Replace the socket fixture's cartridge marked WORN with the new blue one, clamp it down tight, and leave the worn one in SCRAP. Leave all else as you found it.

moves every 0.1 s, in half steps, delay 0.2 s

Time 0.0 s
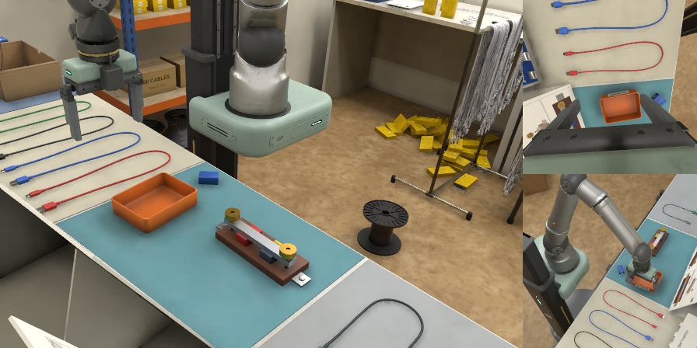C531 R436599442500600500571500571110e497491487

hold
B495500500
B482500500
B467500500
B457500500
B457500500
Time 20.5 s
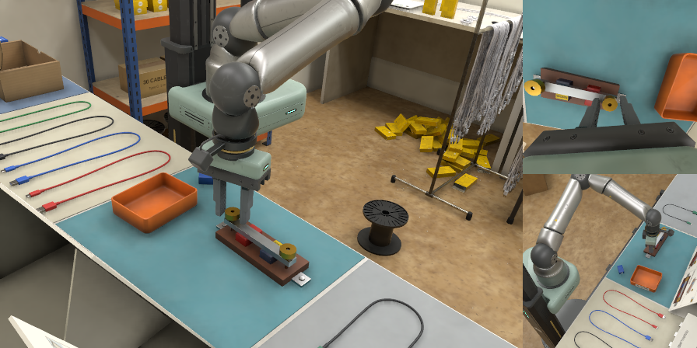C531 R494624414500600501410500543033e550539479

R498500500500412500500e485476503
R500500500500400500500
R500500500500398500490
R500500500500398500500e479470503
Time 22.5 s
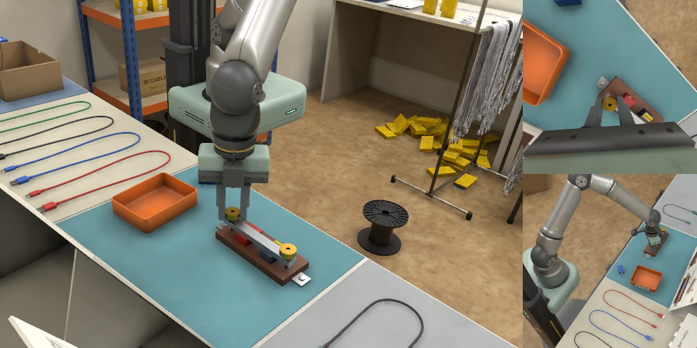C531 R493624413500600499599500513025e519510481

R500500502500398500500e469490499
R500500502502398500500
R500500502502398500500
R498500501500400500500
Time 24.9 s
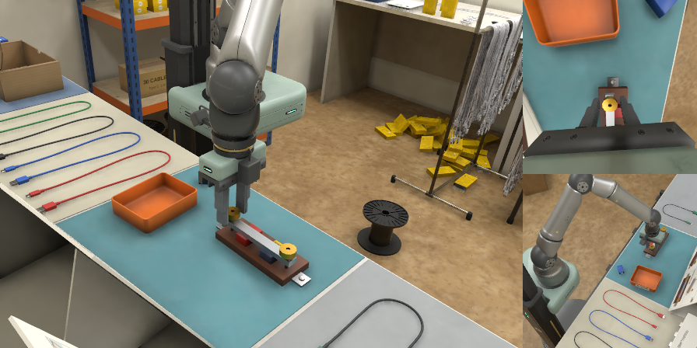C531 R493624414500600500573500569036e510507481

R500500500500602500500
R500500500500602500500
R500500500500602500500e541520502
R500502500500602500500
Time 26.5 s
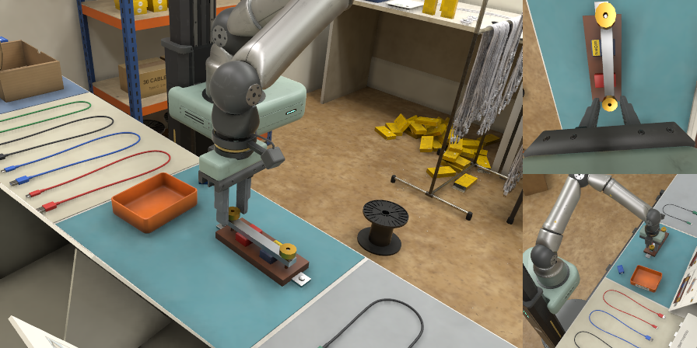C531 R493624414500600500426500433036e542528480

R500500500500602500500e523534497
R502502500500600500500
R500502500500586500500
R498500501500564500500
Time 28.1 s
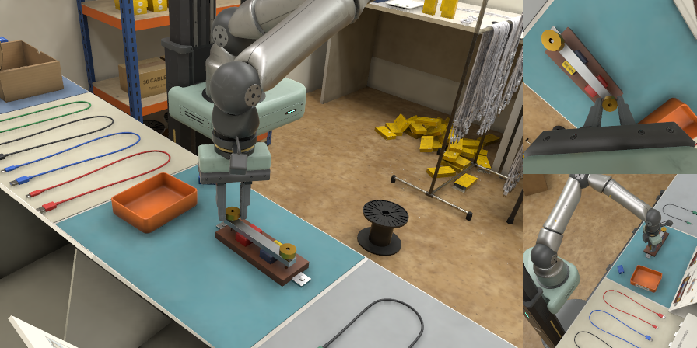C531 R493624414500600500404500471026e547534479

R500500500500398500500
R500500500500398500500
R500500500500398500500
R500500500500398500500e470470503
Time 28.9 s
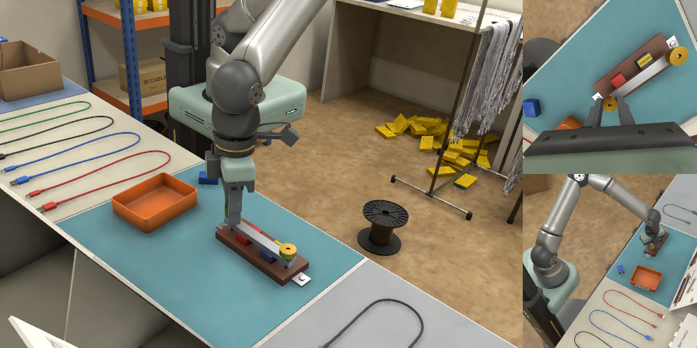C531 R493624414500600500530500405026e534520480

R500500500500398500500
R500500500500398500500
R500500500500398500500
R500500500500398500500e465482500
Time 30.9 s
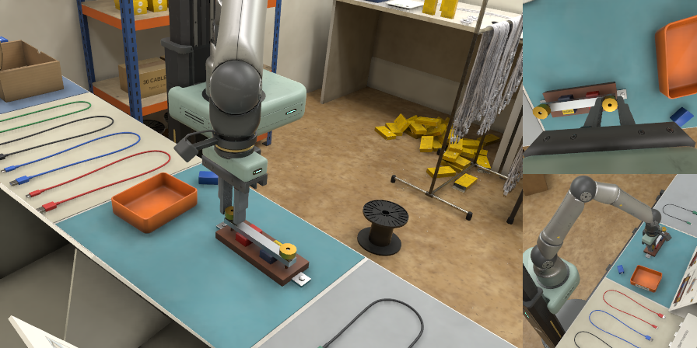C531 R494624414500600500433500574026e497504480

R500500500500532500500
R500500500500562500500
R500500500500588500500e533504502
R500500500500600500500
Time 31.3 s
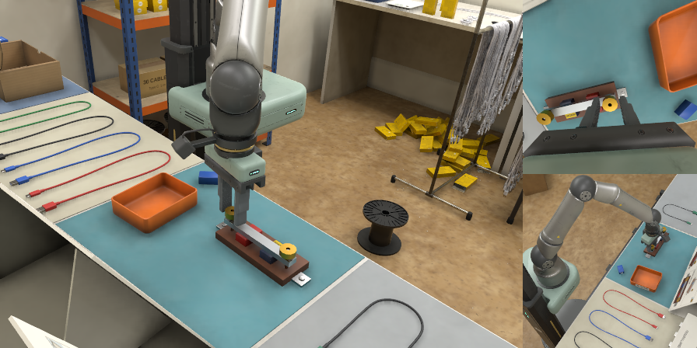C531 R493624414500600500447500585036e498504480

R500500500500602500500
R500500500500602500500
R500500500500602500500
R500500500500602500500e539512501
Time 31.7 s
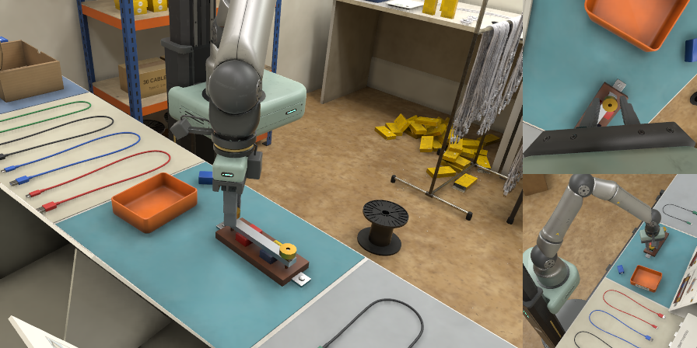C531 R493624414500600500521500598036e505505481

R500500500500602500500
R500500500500600500500
R498500501500602500500
R500500500500602500500e541518500
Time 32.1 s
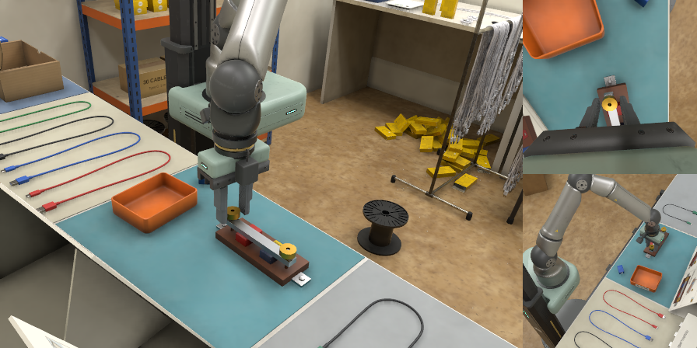C531 R494624414500600499584500554036e513507481

R502502500500600498500
R500502500500600498500
R498500501500602500500
R500500500500602500500e543526500
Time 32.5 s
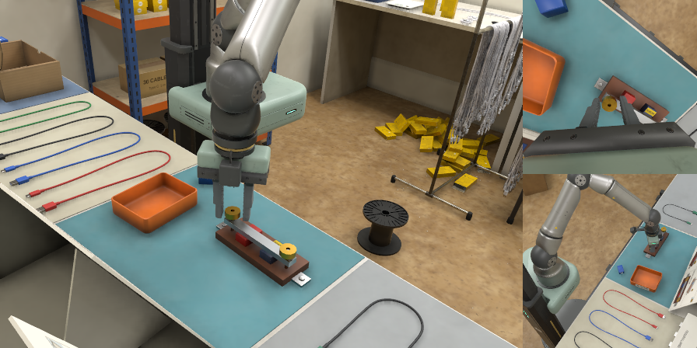C531 R493624414500600499598499478036e521511481

R500500500500602500500
R500500498500602500500
R500500500500602500500
R500502500500602500500
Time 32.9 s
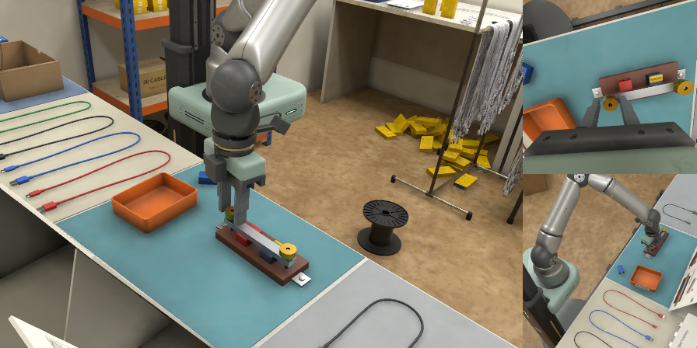C531 R493623414500600499553499415036e530516481

R500502500500602500500e538536497
R500500500500602500500
R500500500500602500500
R500500500500602500500
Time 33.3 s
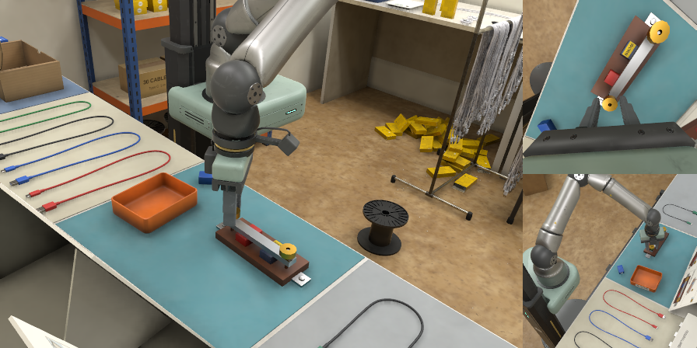C531 R493624414499600500476500403036e538523480

R500500500500602500500e530536497
R500500500500602500500
R500502500500602500500
R500500500500602500500e521534497
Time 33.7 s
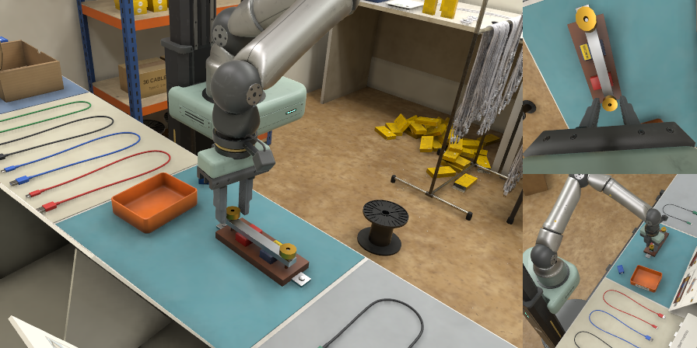C531 R493624414499600500414499449036e545530480

R500500500500598500500
R500500500500584500500
R500500500500564500500
R500500500500536500500e508514500
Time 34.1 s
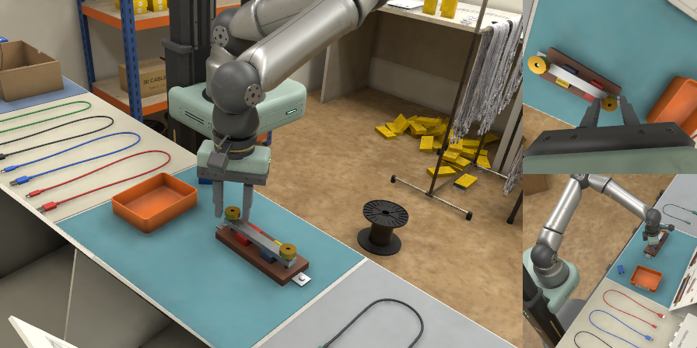C531 R493624414500600501403500522036e549537479

hold
hold
hold
R500502500500486500482
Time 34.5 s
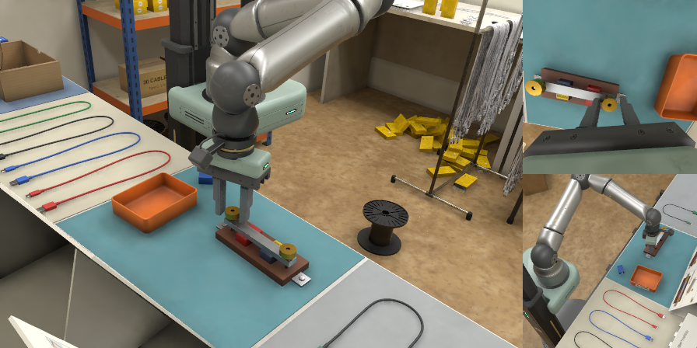C531 R493624414500600500410500544036e551540479

R500500500500468500500
R500500500500440500500
R500500502500412500500e487476503
R500500502500400500500
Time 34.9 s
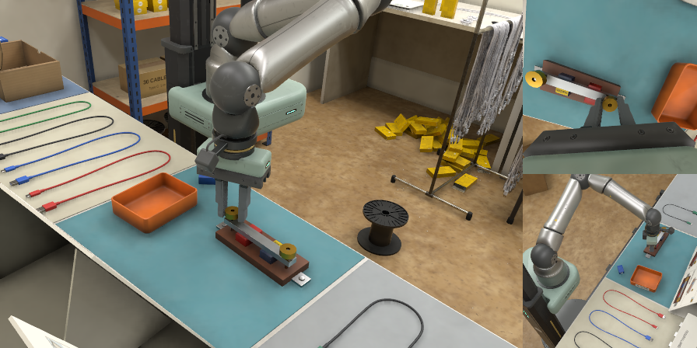C531 R493624414500600500404500527026e550539479

R500500502500398500500
R500500502500396500500e477468503
R500500502500396500500
R500500502500398500500
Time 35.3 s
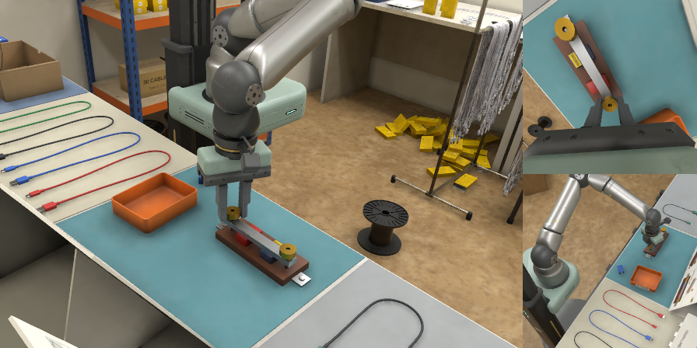C531 R493624414499600500412500453026e546532480

R500500500500398500500e473468502
R500500500500398500500
R500500500500398500500
R500500500500398500500
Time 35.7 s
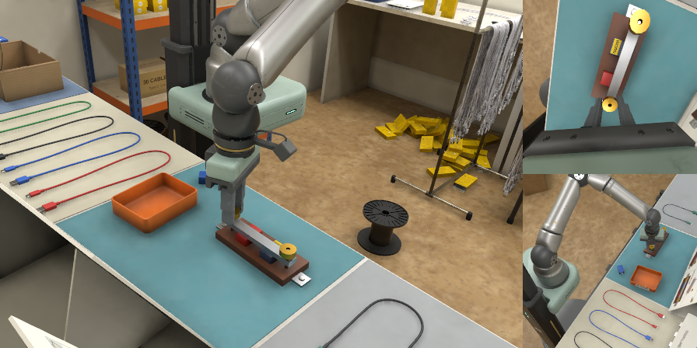C531 R493624414499600500472499404026e540525480

R500500500500398500500e469474501
R500500500500398500500
R500500500500398500500
R498500500500398500500
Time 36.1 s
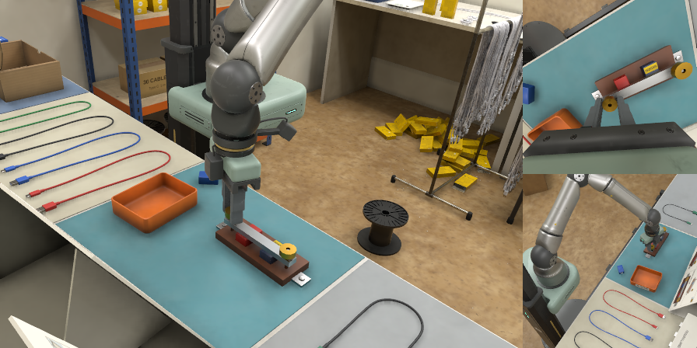C531 R494624414500600499549500413026e533518481

R500500500500400500500
R500498500500398500500e467482500
R500498500500398500500
R500498500500398500500
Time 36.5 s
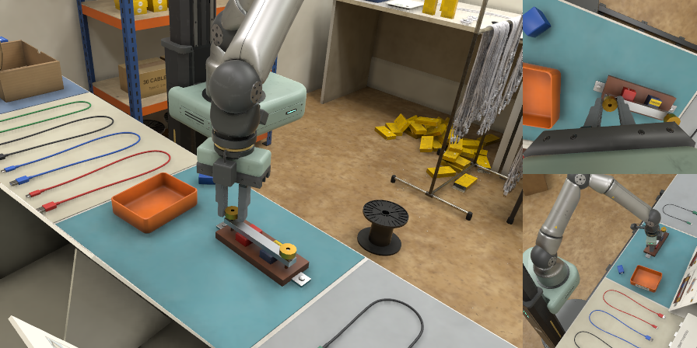C531 R493624414500600499596500473026e524512481

R500500500500398500500
R500500500500400500500
R500500500500398500500
R500498500500398500500e469488501
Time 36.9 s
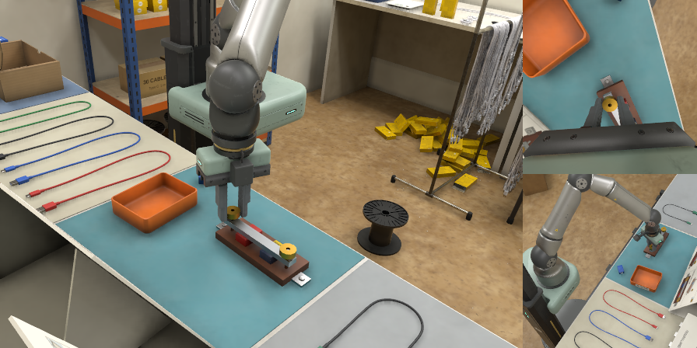C531 R494624414501600500587499550026e516508481

R500498500500398500500
R500498500500398500500
R500496500500398500500
R500494500498398500500
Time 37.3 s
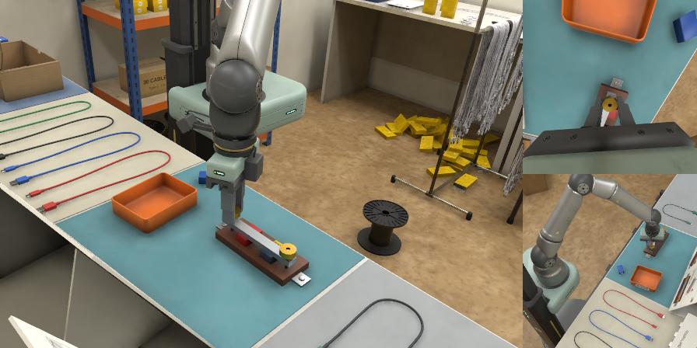C531 R493623414500600501525499597026e508506481

R500494500498402500500e473492502
R500498500500416500500
R500500500500436500500
R498500500500464500500
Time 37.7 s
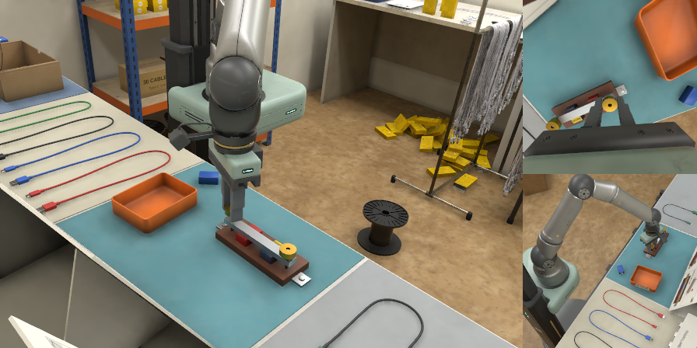C531 R493622414500600500451500587026e501504481

hold
hold
hold
R498486500500510500500
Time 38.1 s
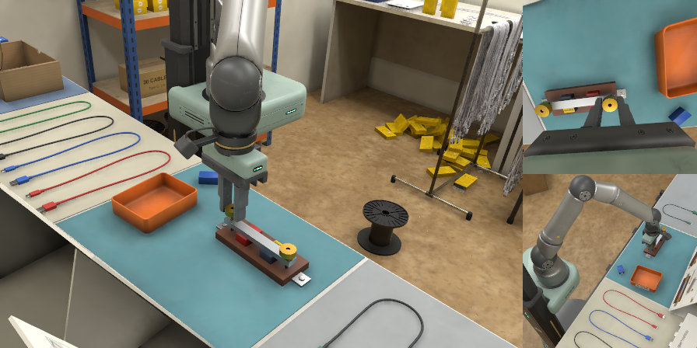C531 R493622414500600500432500574026e498504481

R493474494500524500500
R479476478500554500500
R466488463500582500500
R461502456500594500500
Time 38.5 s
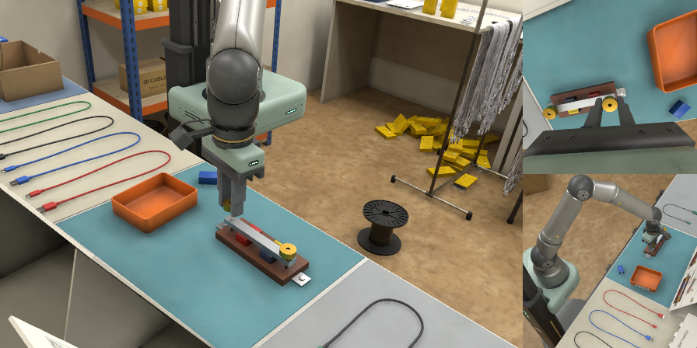C531 R492619412500600500444500583026e498503482

R462516460500596500500e519536464
R471536468500596500500e524542461
R482550479500596500500e526542463
R490552489500588500500e526538469
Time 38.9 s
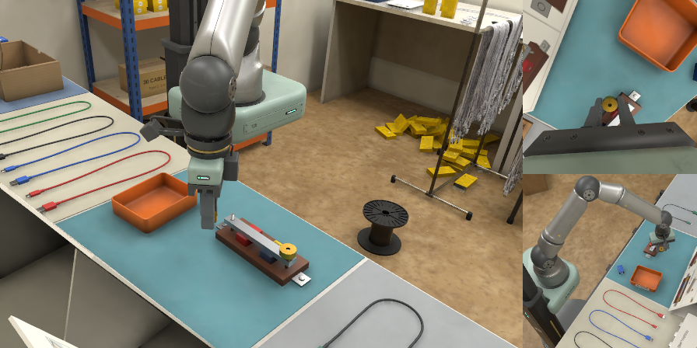C531 R484621404500600500513500599026e501508476

R497548497500572500500
R498536500500540500500
R500526500
R500512500498502500500
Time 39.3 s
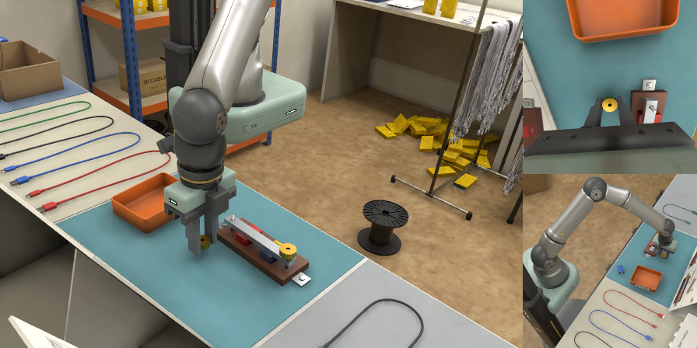C531 R482632402501600501567499574026e506517469

hold
hold
hold
hold
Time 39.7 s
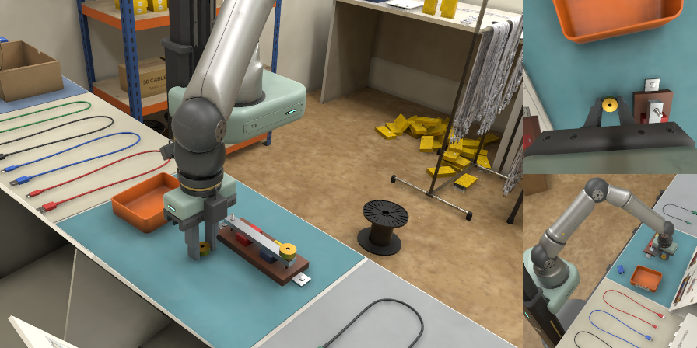C531 R482634402501600500569500572026e506518468

R500500500500500500514
hold
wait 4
R500480500500508500500
R500460500500522500503
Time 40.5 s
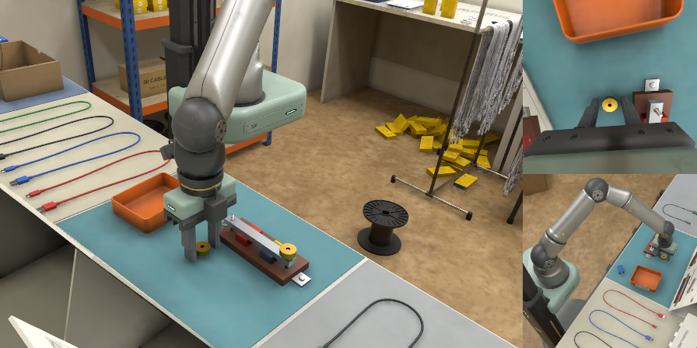C531 R482634402501600500569500572040e506518468

R504448501500552500500
R509444496502584500500
R524448494502598500500
R537458491500598500500e554506515
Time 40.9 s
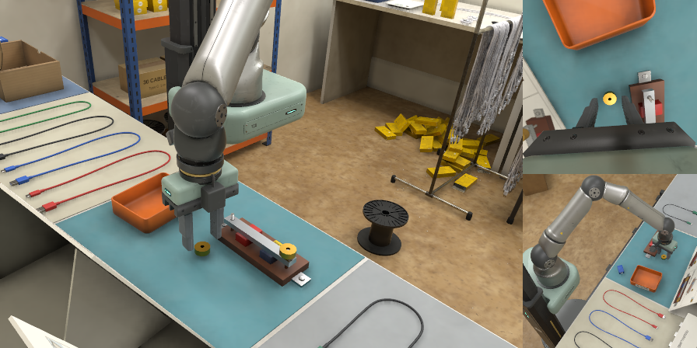C531 R482627402501600499583500556043e508515471

R549472485500598500500e559518510
R556488483500600500500e557528504
R558496483500600500500e555532503
R560500484500600500500e553534503
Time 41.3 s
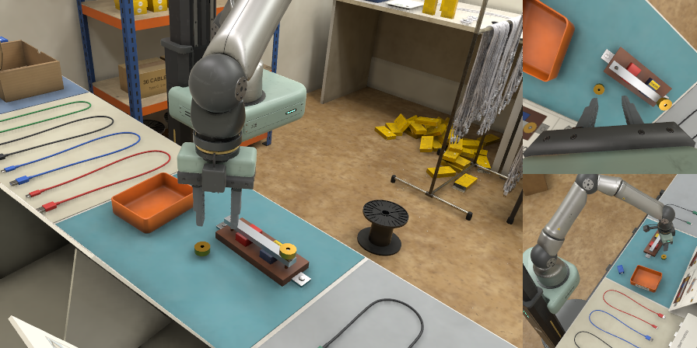C531 R490617399500600499599500484043e520517474

R560502484500598500500e551536502
R560502484500598500500e549538502
R560504484500600500500e545540501
R556510483500598500500e541542500
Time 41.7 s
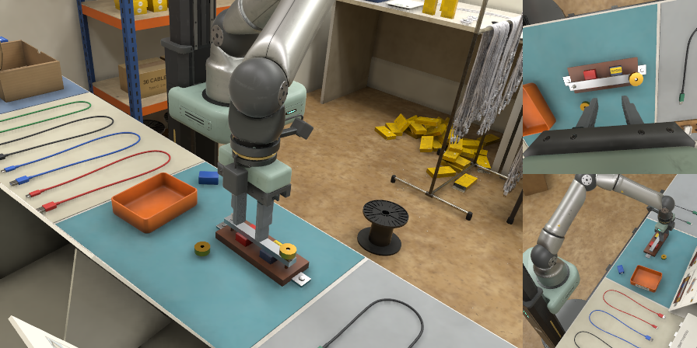C531 R503617395500600500559500420043e532524474

R542520488500582500500e533542498
R529530493499564498500e524536496
R513530497498536500500
R504524499500512500500
